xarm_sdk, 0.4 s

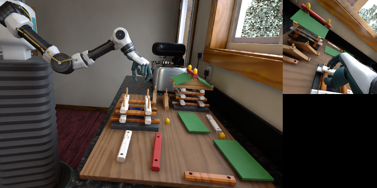R 600 -430 178, 0 0 -100, 85 -53 0, 33, tips 15 23 125, 24 70 126, 7 71 125, -10 40 66, -22 39 60. Base. Camera 327 -1283 366, 30 91 -28, 95 -30 6
arm.set_servo_cartesian([599.9, -430.3, 177.8, 179.9, -0.1, 58.2])
arm.set_gripper_position(288)
arm.move_thumb(15.2, 23.0, 124.6)
arm.move_index(23.6, 70.3, 126.0)
arm.move_middle(6.6, 70.7, 125.5)
arm.move_ring(-9.8, 40.4, 66.2)
arm.move_little(-21.6, 39.3, 59.8)
base.move(0.0, 0.0, 0.0)

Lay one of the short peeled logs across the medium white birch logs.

arm.set_servo_cartesian([597.7, -430.3, 178.8, 179.8, -0.1, 58.3])
arm.set_gripper_position(287)
arm.move_thumb(15.3, 23.1, 124.6)
arm.move_index(23.6, 71.1, 126.0)
arm.move_middle(6.6, 71.2, 125.6)
arm.move_ring(-9.8, 40.4, 66.3)
arm.move_little(-21.4, 39.3, 59.8)
base.move(36.8, 11.5, 5.2)
